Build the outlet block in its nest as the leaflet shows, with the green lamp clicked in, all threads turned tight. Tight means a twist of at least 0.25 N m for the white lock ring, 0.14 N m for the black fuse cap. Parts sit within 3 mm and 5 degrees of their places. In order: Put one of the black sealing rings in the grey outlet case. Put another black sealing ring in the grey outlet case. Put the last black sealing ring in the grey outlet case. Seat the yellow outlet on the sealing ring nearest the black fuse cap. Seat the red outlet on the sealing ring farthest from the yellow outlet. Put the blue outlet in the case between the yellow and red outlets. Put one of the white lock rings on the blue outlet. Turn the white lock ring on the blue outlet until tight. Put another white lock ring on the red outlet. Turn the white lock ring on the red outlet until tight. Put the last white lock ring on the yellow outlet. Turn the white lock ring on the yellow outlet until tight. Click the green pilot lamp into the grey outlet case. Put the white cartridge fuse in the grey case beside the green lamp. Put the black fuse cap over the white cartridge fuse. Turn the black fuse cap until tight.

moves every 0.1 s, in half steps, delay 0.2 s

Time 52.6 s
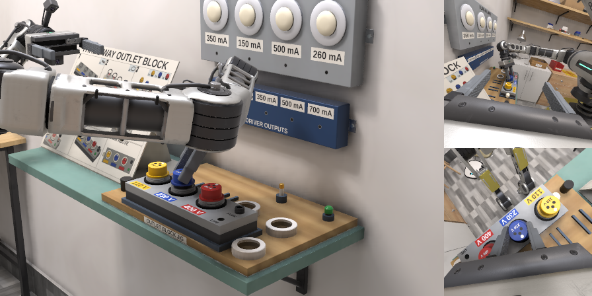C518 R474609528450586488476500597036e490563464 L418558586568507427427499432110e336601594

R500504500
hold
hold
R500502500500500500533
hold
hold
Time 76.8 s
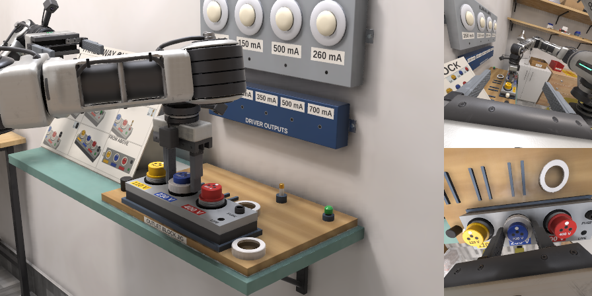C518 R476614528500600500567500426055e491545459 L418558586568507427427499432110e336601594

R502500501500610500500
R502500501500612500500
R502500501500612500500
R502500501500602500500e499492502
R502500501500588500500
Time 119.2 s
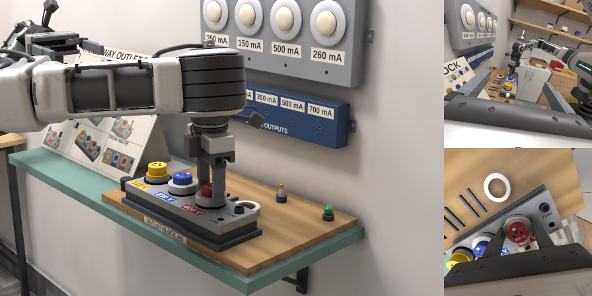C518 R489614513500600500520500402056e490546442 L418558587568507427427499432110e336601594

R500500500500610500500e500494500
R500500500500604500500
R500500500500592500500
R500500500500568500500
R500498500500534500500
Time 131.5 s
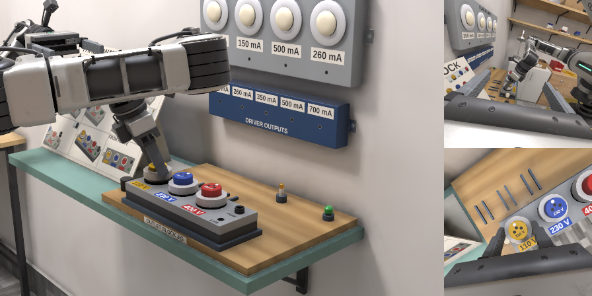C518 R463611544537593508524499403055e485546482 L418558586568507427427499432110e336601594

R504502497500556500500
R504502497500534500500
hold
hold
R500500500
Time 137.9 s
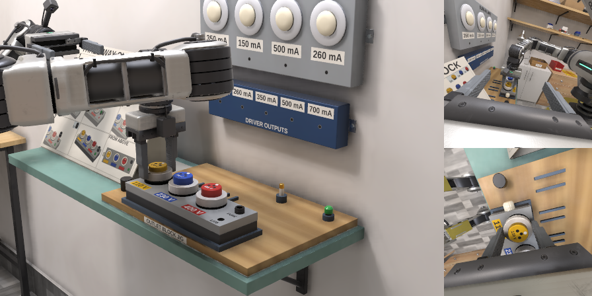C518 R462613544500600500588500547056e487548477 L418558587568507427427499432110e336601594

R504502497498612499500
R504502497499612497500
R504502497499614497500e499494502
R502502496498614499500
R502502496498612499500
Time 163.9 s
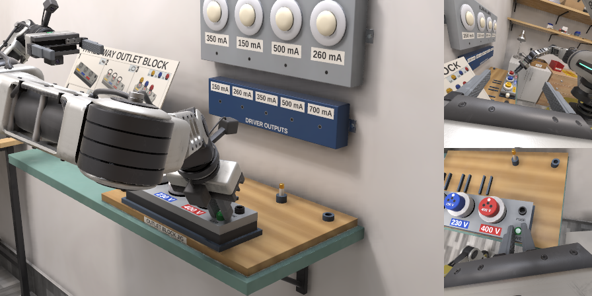C518 R494614497526582551589500455014e469552399 L418558586568507427427499432110e336600594

hold
hold
R499524497
R499528497
hold
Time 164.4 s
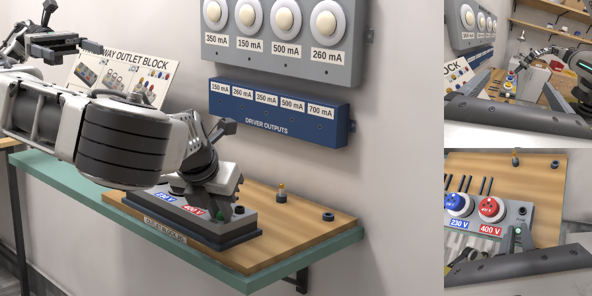C518 R494614497527581552589499455014e469552399 L418558586568507427427499432110e336600594

hold
R499532497
R499534497
hold
R499536497
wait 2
R499540497
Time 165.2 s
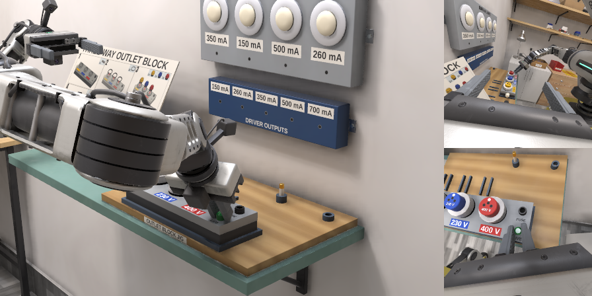C518 R494614497527580553590499455014e469552399 L418558586568507427427499432110e336600594

R499542497
hold
R499544497
hold
hold
R499522497
R499504497
R499500497
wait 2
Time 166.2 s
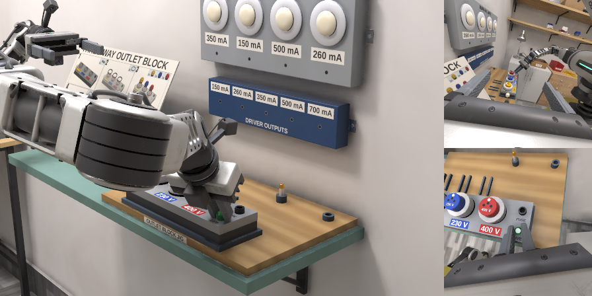C518 R494614497526582552589500455014e469552399 L418559587568507427427499432110e336601594

hold
R498500499500500500512
hold
R500498500
R502490501
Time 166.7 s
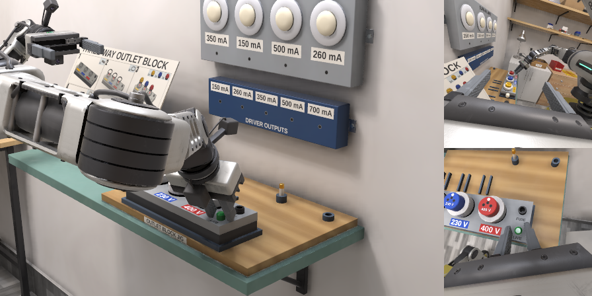C518 R494614497526582551589500455026e469552399 L418558586568507427427499432110e336600594

R502480501
R501476503500498500500
R500478504500496500500
R501486503
hold
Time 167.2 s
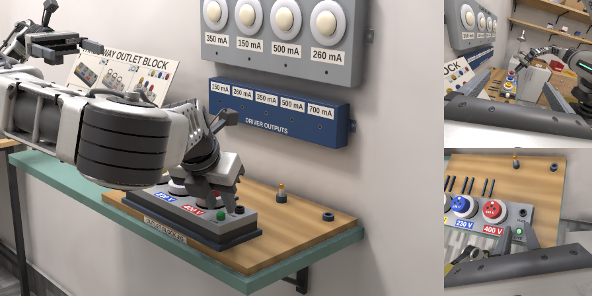C518 R494610497525582551590500456026e469552399 L418558586568507427427499432110e336600594

hold
hold
hold
R499502502500500500474
hold
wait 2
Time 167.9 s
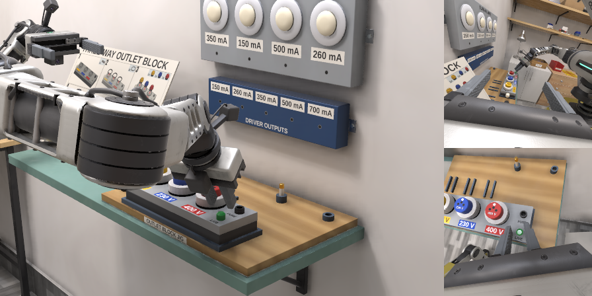C518 R494609497525582551590500457011e469552399 L418558586568507427427499432110e336600594

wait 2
R501504498
R501508498
R500510500
R500510500
R500508500
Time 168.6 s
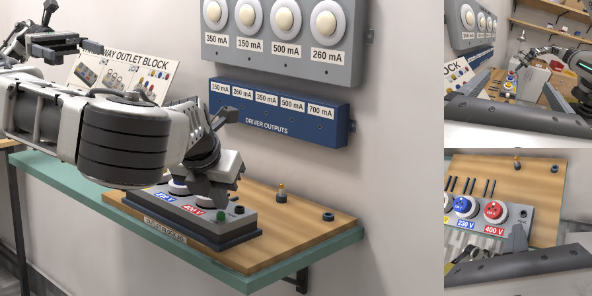C518 R494610497525582551590500457000e469552399 L418558586568507427427499432110e336600594

R500504500
hold
hold
R500508500
R500514500
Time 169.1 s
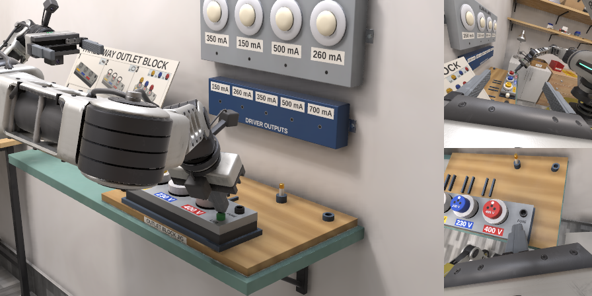C518 R494611497525582551590500457000e469552399 L418558586568507427427499432110e336600594

R500518500500500500500
R501522498
R501524498
hold
hold
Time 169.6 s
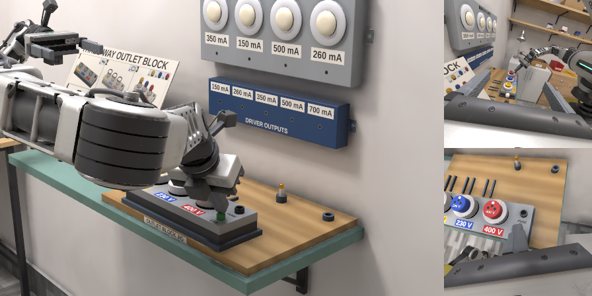C518 R494611497526581553590499457000e469552399 L418558586568507427427499432110e336600594

hold
R500526500
R500528500
R500530500
hold
hold
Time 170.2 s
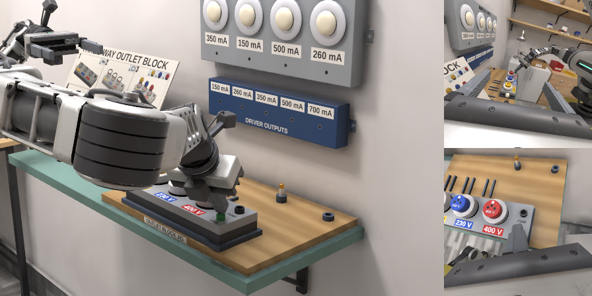C518 R494611497526580553590499457000e469552399 L418558586568507427427499432110e336600594

R501516498
R500504500
R500502500
hold
hold
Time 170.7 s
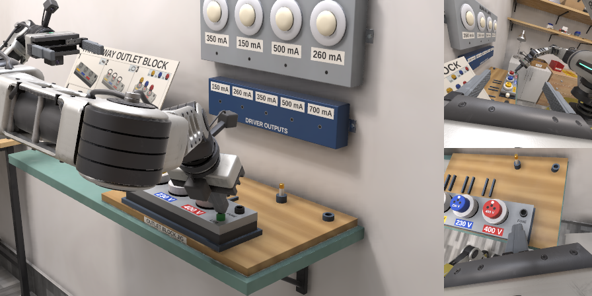C518 R494611497525582552590500457000e469552399 L418559587568507427427499432110e336601594

hold
R502488501500500500522
R504474505
R514472521
R527480542502502501500
R546492566503504499500e554494559
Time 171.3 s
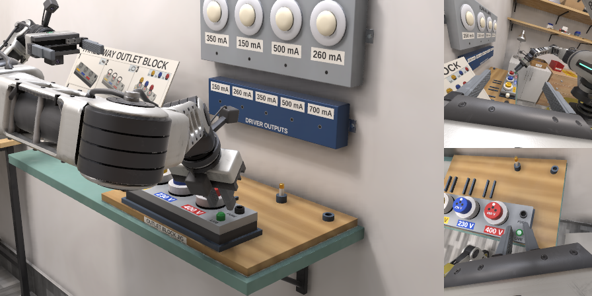C518 R495608498525582552590500457022e470552400 L418558586568507427427499432110e336600594

R560498586504506497500e563492580
R567500598504506497500e560492594
R569500604504506497500e553494602
R569500604504506497500e544498602
R569500599504506497500e534502601
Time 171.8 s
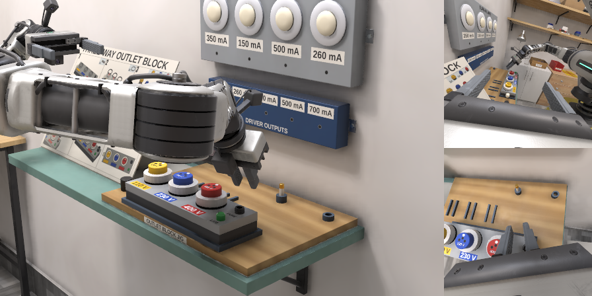C518 R509606519528580553588500453022e485550423 L418558586568507427427499432110e336600594

R559506585504506497500e524506589
R546514566504504497500e513510569
R527516538e506510542
R513514514e502506517
R504510502
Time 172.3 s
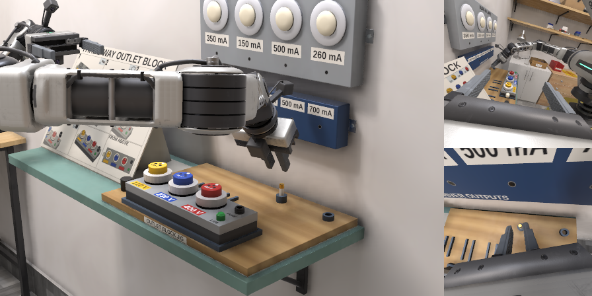C518 R523608541531579553586500449022e491551442 L418558587568507427427499432110e336600594

hold
hold
hold
R500510500
R500522500501500498500
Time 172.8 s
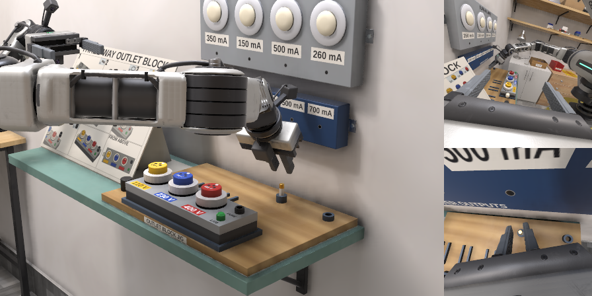C518 R525610543532578554586500449022e491552444 L418558586568507427427499432110e336600594

R500532500
R500536500
R500530500
R500518500
R500508500
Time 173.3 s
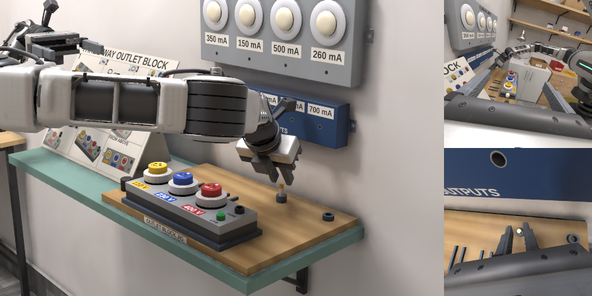C518 R525617543532578554586500449022e491555445 L418558586568507427427499432110e336600594

hold
hold
hold
R500500500500502500478
hold
R500500500
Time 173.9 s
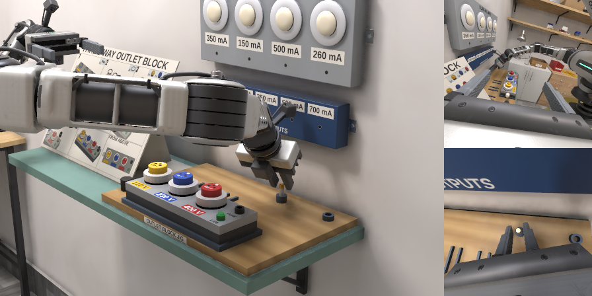C518 R525618543532578554586500449022e491556445 L418558586568507427427499432110e336600594

hold
R500492500
R500478500
R499458497
R498440492
R486434479
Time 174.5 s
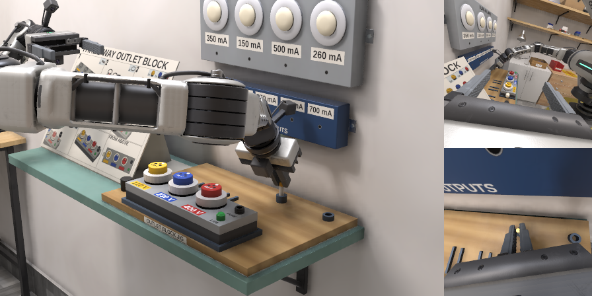C518 R525615543533578554586500449009e491554444 L418558586568507427427499432110e336600594

R475440459e490470451
R464458437e485480428
R452482417e474492410 Le497498501
R443496405e465502398
R441500399e454506397
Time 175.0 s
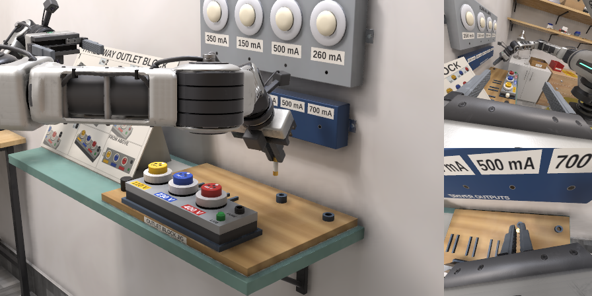C518 R519601531533577554586500448009e488549429 L418558587568507427427499432110e336600593

R445502406e449506406
R451506418
R462510440
R478514465
R491512484
